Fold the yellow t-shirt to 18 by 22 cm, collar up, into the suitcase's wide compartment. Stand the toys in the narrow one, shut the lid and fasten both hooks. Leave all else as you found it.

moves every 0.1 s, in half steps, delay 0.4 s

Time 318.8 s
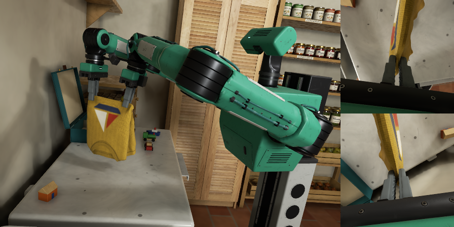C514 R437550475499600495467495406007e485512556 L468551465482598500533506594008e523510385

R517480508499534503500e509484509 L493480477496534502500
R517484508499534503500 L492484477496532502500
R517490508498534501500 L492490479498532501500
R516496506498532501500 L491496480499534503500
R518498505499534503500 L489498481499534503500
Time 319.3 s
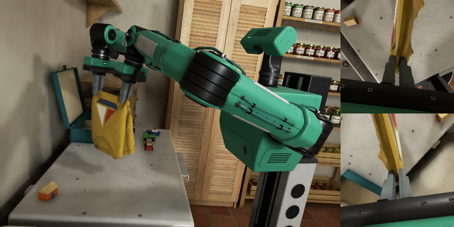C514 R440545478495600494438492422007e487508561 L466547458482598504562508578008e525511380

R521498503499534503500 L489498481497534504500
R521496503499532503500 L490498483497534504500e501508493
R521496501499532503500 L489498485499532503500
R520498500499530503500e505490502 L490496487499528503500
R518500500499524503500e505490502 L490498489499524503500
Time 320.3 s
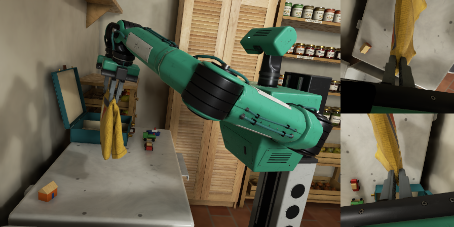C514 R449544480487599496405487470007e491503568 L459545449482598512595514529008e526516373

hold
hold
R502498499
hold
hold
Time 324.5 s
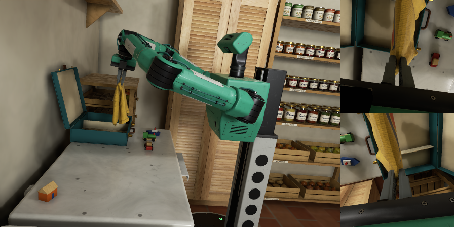C514 R442544582487599499401487492007e498501662 L445545550485598516599514507007e500517465

hold
hold
hold
hold
hold
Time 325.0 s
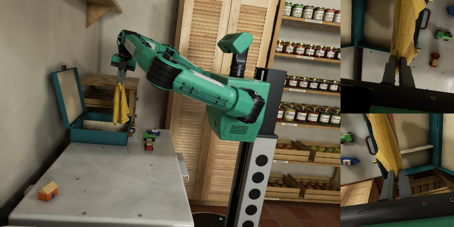C514 R442544583487599499401487492007e498502662 L445545550485598516599514507007e500517465

hold
hold
hold
hold
hold
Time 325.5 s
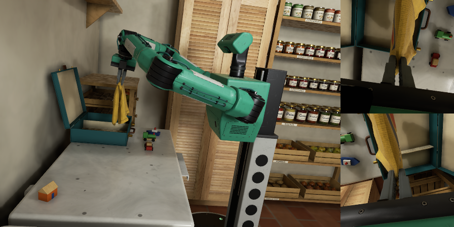C514 R442544582487599499401487492007e498502662 L445545550485598516599514507007e500517465

hold
hold
hold
R500498500 L499498498
R493498499501500502500 L493498499501500502500
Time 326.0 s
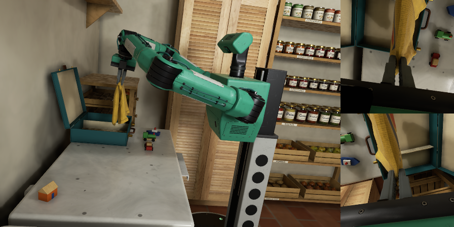C514 R442544582487599499401487492007e498502662 L445545550485598516599514507007e500517465

R486500498500500504500 L486500498500500504500
R479502497498500505500 L479500497500500504500
R470502497499500507500 L471502498499500507500
R463502497500500509500 L464504499500500509500
R459504497500500509500 L458504495500500509500
R456508496500500509500 L457506494500500509500
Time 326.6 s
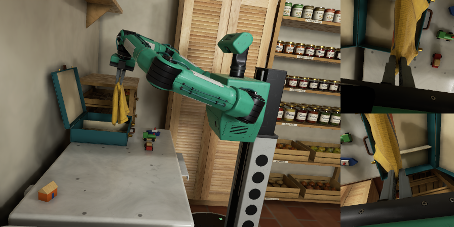C514 R440544582485599499401485492007e498502661 L443545550484597516599515507007e500517465

R453510493499500512500e488506479 L454508495499500512500
R453510493499500512500 L452510496499498512500
R454510495499500512500 L452512496501498511500
R453514498499500512500 L454512495501500511500e493508514
R454514497501500511500 L454514495501500511500e495506513
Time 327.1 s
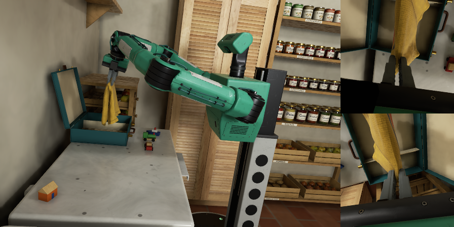C514 R428546581477597498403477492007e495504657 L431547549476596516597523507007e498519469

R456516496500500509500 L455514494500500509500
R456518496500500509500 L458518495500500509500
R458522495500500509500 L459522497500500509500
R461524496500500509500 L459524497499500507500
R463524497499500507500e487516477 L463524495499500507500
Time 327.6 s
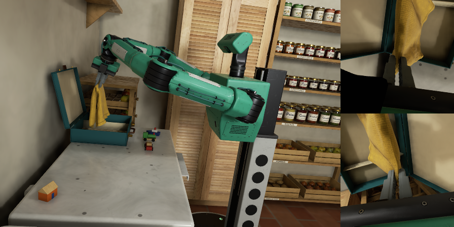C514 R415550580469595498405469492007e492507653 L418551548468593515595532508007e497520471

R467524496499500507500 L468522497499500507500
R471520496499500507500 L472522498499500507500
R478518499 L477518498501500506500
R482514500500500504500 L482514500
R490510498500500504500 L488508499499500503500
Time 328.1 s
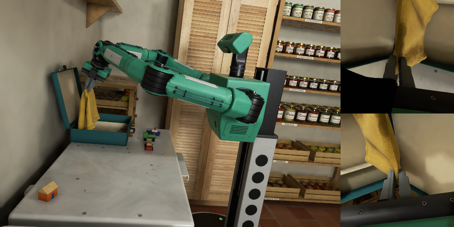C514 R402557579462592497408462492007e488512647 L405558547461591514592538507007e494526476

R495504498 L496504500499500503500
hold
hold
hold
hold
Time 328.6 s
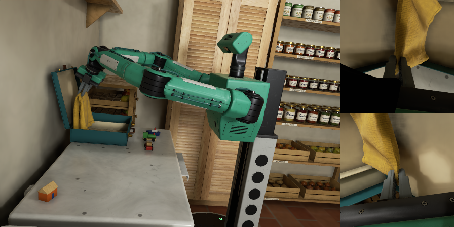C514 R396562578458591497409458492007e487515646 L400563546458590514591542507007e493528478

L502498499
hold
hold
hold
hold
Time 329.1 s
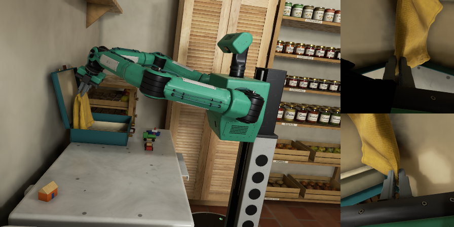C514 R396562578458591496410458492007e487515645 L399563546457589514590542507007e493528478

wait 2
R498500501 L500500500
R495502503 L495502503
R491508504 L488508503
R487514506 L486514504
R489522505 L490522502
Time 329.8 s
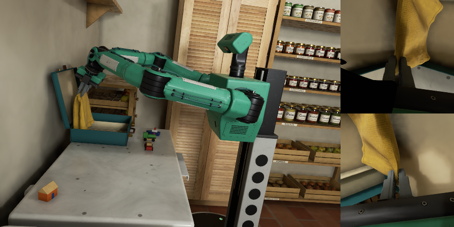C514 R396562578458591496410458492007e487516645 L399563546457589514590542507007e493529479

R495526504501502502500 L497526504501500502500
R504528503 L504528500
R513526500 L513526499e499512494
R527518501e502502514 L527518501e503504488
R538508502e508492521 L538508502
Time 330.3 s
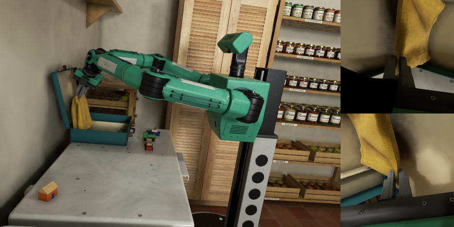C514 R393566580458591496410458492007e486518644 L396567547457589514590542507007e492531482

R543502502 L545504501
R543506502499500498500 L545506501501500497500
R541508503 L541510503
R538510502 L539512504
R538512502501500497500 L538514502500500496500
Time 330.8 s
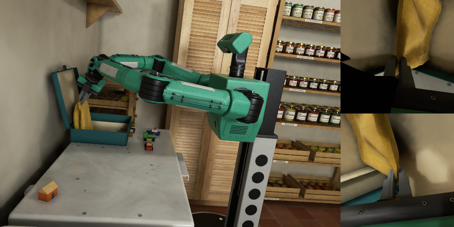C514 R397572580457590497410457493007e487519649 L400574548457589514590543507007e493533477

R538516502500500496500 L538514500
R536518501499500494500 L536518501500500496500
R534522502501500493500e501506506 L535524504499500494500
R534524502502500495500e500506504 L534526502501500493500
R534526502500500496500e502506508 L533526500501500493500
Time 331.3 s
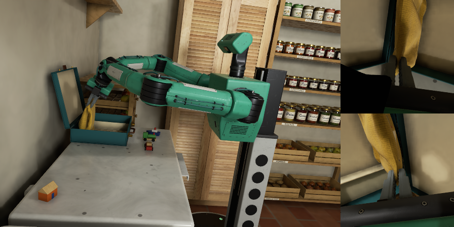C514 R408575581459591497409459493007e489518656 L411577549459590514591541508007e495534470

R532526503499500494500 L531524501499500494500
R532524503501500493500 L532524503499500494500
R531526501501500493500 L532526503501500493500e503508492
R531526501501500493500 L531528501501500493500
R531526501501500493500 L531526501501500493500
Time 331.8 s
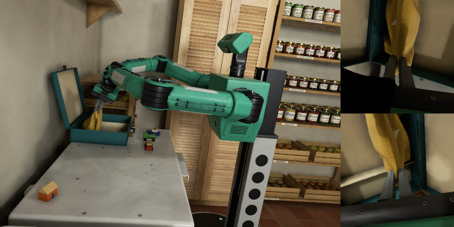C514 R417582582464593497407464493007e490519660 L420584549463592515593536508007e496537466

R531528501501500493500 L531526501501500493500
R529528502501500493500 L529526502501500493500
R530528503499500494500 L529528502501502493500
R530528503498500492500 L530528503501502493500
R531528501500500491500 L530528503500500491500
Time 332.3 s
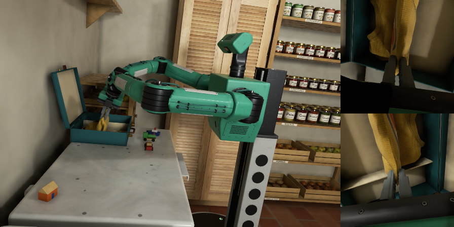C514 R425590582470595498405470493007e490522662 L429591550469594515595530508007e497540463

R529528502502500490500e496508495 L529528502500500491500
R529528502502500490500 L530528499500500491500
R530526499500500491500 L529528500500500491500
R529528502500500491500 L529528502500500491500
R528528502500500491500 L528526502500500491500
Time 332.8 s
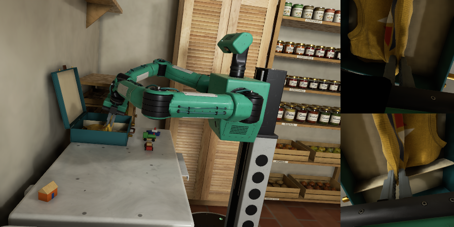C514 R433598583477597498403477493007e490526664 L436599551476596516597523508007e497544462

R525526502500500491500 L525526502500500491500
R521522501501500493500 L522522501501500493500
R518518500501500493500 L518518500501500493500
R513512500 L513512500
R509506500 L507508501501500497500
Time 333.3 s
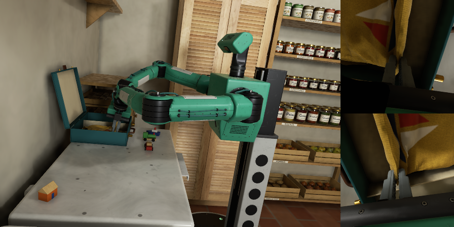C514 R441607584487599499401487492007e490530665 L445609552485598516599513508007e498550461

L504502500
hold
hold
hold
hold
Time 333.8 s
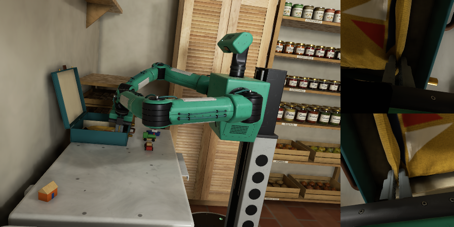C514 R445611584491600499401491492007e490531665 L448613552490598517599509508008e498552461

R502498499
hold
R502498499499500498505 L502500499500500500504
hold
R502496499501500497507 L504498500499500498507
hold
R503496501502500499508 L502496499499500498508
R503496501499500498500 L504496498
R502496499499500498500
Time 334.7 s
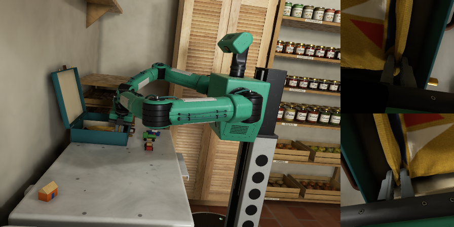C514 R445611584491600499401491492012e490532665 L448613552490598517599509508012e498552460

hold
R504498498
hold
hold
hold
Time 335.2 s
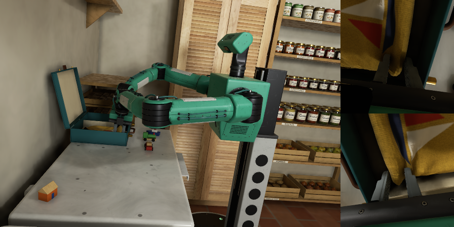C514 R445611584493600499401493492027e490532665 L448612552491598516599507508027e498552461

R503482501 L502480499501500497500e496488506
R504464500501500497500e503480496 L504462498502500495500
R507450501500500496500 L506448499501500493500
R509442500501500493500 L506442499501500493500
R512438501 L509438500500502496500
R513440500500500496500 L513440500500502496500
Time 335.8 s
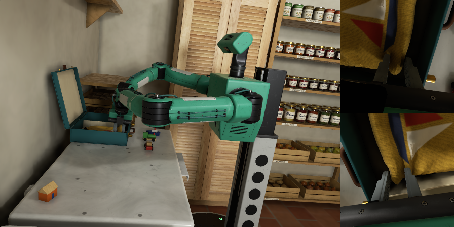C514 R445609584494600499400494492027e490531665 L448610552493598517599506508027e498550461

R513446500e504476500 L513446500500500496500e502472504
R511458499501500497500 L513460500
R507478501 L509478500
R504494498
R502498499
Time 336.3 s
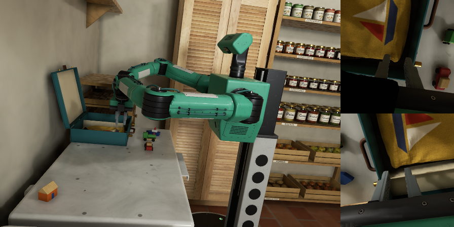C514 R448592584499600500400499492027e492522666 L451593552499598518600500508027e497542461

L502498499
hold
R505496497 L502494490
R508496494 L499492478497500499503
R513496490 L497488461496502500500
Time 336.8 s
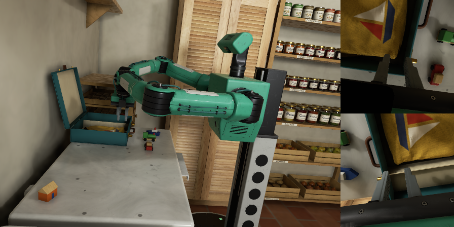C514 R448589584500600500400500492027e492521666 L451590552499598518600500508027e497541461

R516494488500498500503 L496484444496504500500
R521492484 L495478427494504501500
R526492479 L491476416491504500505e522482461
R528494476 L489478406491504500500e524484458
R530494475499500498503 L487480402491504500500e526490457
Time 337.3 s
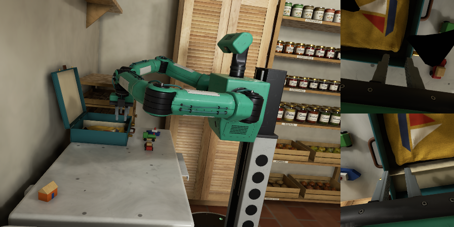C514 R450589583500600500400500492027e492521666 L451588546499599515600500507030e499540458

R531494472 L486482400489504501500e529486458
R531496472 L487484398489506501505
R531498472 L486486400489506501500
R533500471500498500504 L486492400491504500503
R532500470e493490477 L485496401493506499500
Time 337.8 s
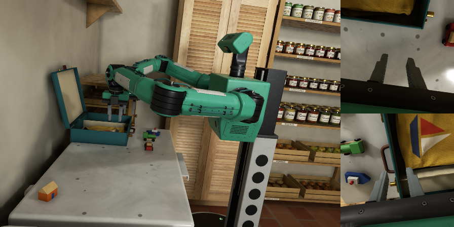C514 R457587577500600500400500491033e492519663 L447583521500600508600500503035e506536446

R533500467498498501503 L484500399496508500500
R534500464 L482500400498506501500e528502469
R534502464500498500503 L479502399500506500505e527504472
R533506462500496500500 L478502400500508500500e519504480
R533508462 L477506398500508500503e517506483
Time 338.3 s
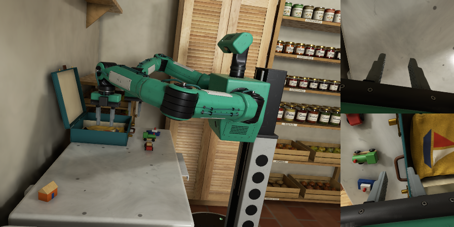C514 R465587569500600500400500490040e490517658 L443581492501600500600499497043e514535435

R533510462500498500500 L475506399498506501500
R533510462500498500505 L476506405498506501503
R533512462 L475508408499508503500
R531514463499498498503 L473510409499508503500
R531516463500496500500 L473514413500506500500e488502512
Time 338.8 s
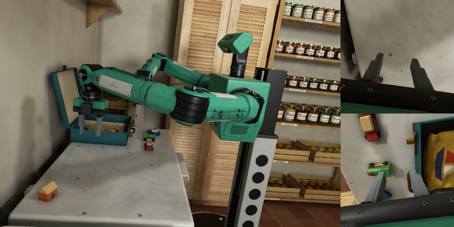C514 R475589557500600500401500488043e487516648 L436583460501600500599499489051e522536426

R530520466 L472520421500506500504
R528528471498498501500 L471530429498506501500
R526536475e492516468 L473542438498504501500
R520536477 L474544450498504501500
R517532481500500500503 L480542461
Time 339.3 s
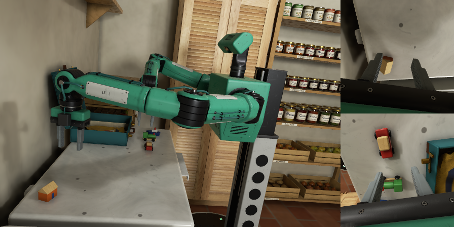C514 R483593547500600501401500485051e485518639 L429586437501600501599499483058e522538426

R513524490 L486530475499502503500
R509514496 L492516488
R506504499 L498504496
L501498502
hold
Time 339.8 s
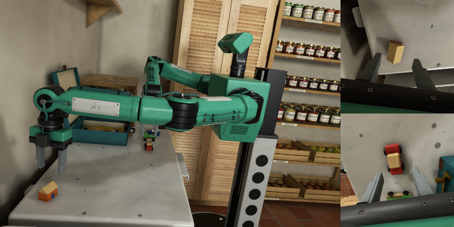C514 R489603540500600500401500485054e483521630 L422598421501600500598499479058e516542432

hold
hold
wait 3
R502500504 L503494505
hold
hold
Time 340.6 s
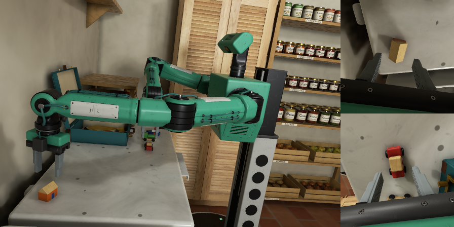C514 R489604540500600500401500485054e483523629 L421600420500600500598500479058e514544434

hold
R499496503500502500500
R495492503500508500497
R487486501500514500500
R482482500500520500496
R478480499498528501500
R473478499498532501497e503488501
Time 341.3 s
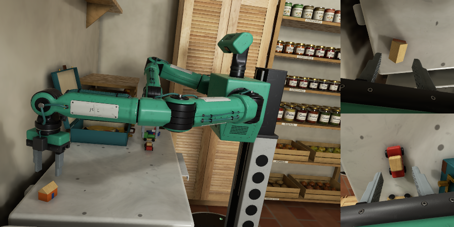C514 R489604540500600500401500486054e483523629 L421599420500600500598500479058e514544434

R471476498500534500500e503486496
R469476499500536500497e502492495
R469480499500536500500e502494495 L504498503
R467484500500536500500e502494495
R469488499500536500500
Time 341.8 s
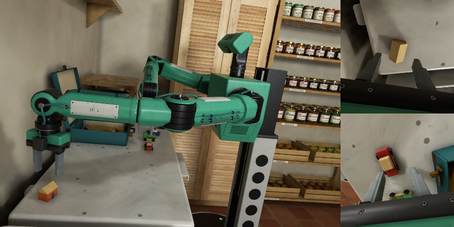C514 R482599539500600500401500511046e483519630 L421599420500600500598500479058e514543434

R469490499500536500496
R469494499498538501500
R469498499498538501500
R469498499500536500500
R469498499501536502497e499500483
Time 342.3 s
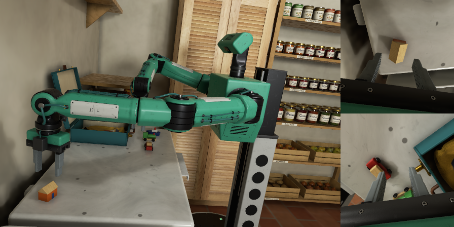C514 R474595538501600500409501541043e484518629 L421600420500600500598500479058e514544434

R468500497501536502500e500498482
R469500499500536500500e499502483
R469500499500536500500
R469500499500536500497
R469502499498538501500
